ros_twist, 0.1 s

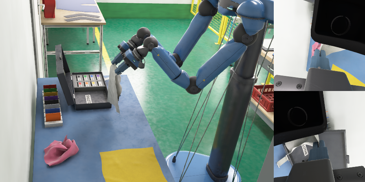R 655 -67 342, 70 9 -71, 71 0 71, 2. L 655 37 342, 70 -9 -71, -71 0 -70, 2. Base. Camera 960 1518 1102, -24 -83 -50, -97 23 8

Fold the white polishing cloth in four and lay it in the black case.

right_twist: {linear: {x: 0.000, y: 0.000, z: 0.000}, angular: {x: 0.00, y: 0.00, z: 0.00}}
right_gripper: {position: 0.003}
left_twist: {linear: {x: 0.000, y: 0.000, z: 0.000}, angular: {x: 0.00, y: 0.00, z: 0.00}}
left_gripper: {position: 0.003}
cmd_vel: {linear: {x: 0.000, y: 0.000}, angular: {z: 0.00}}
